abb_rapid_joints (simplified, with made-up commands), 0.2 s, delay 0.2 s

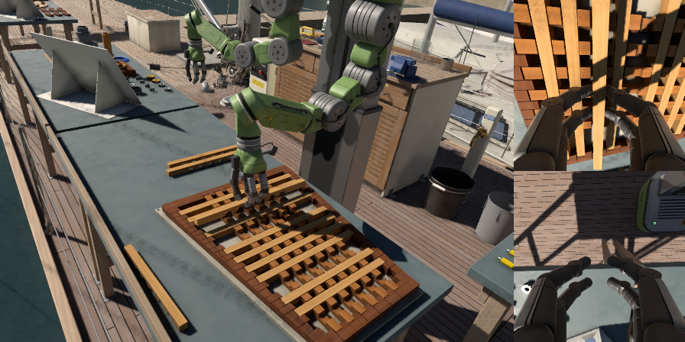R joints 72 -11 72 51 122 145 -40, 215 -608 85, 0 0 -100, 0 100 0, 23, tips 18 -19 146, 18 19 146, -18 19 146, -18 -19 146. L joints 3 -8 60 59 117 141 29, 511 256 56, 1 14 -99, 0 99 14, 11, tips 18 13 146, 18 -14 146, -18 -14 146, -18 13 145. Torso joints 739. Base. Camera 992 885 633, -53 -67 -52, -81 58 7
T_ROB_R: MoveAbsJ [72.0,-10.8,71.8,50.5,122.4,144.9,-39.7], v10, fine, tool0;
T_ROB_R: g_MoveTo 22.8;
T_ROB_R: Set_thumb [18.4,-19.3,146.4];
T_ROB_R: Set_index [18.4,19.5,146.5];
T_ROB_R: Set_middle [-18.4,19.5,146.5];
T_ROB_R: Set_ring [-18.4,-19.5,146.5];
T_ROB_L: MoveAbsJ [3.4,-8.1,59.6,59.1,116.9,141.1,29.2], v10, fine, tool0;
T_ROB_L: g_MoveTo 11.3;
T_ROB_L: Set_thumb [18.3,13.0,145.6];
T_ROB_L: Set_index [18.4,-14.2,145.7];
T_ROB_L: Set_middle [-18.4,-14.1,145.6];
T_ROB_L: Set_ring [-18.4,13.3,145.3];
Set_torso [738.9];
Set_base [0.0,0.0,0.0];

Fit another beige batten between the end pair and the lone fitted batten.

T_ROB_R: g_MoveTo 22.6;
T_ROB_R: Set_thumb [18.4,-19.5,147.2];
T_ROB_R: Set_index [18.4,19.0,146.9];
T_ROB_R: Set_middle [-18.4,19.0,146.9];
T_ROB_R: Set_ring [-18.4,-19.0,146.9];
T_ROB_L: MoveAbsJ [3.3,-7.8,58.5,59.4,117.6,140.2,30.0], v30, fine, tool0;
T_ROB_L: g_MoveTo 0.5;
T_ROB_L: Set_thumb [18.4,-13.2,130.8];
T_ROB_L: Set_index [18.4,22.4,123.1];
T_ROB_L: Set_middle [-18.4,22.3,123.3];
T_ROB_L: Set_ring [-18.4,-21.6,124.4];
Set_base [0.0,0.1,0.0];
